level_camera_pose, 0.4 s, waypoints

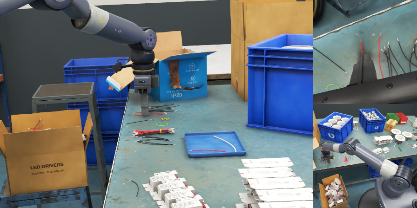R -52 391 1356, -1 100 0, 6 0 100, 0. Camera 403, -1 26 97, 100 4 0
R487598589499600500506500600000

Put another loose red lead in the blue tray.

R487591589499600500506500600000
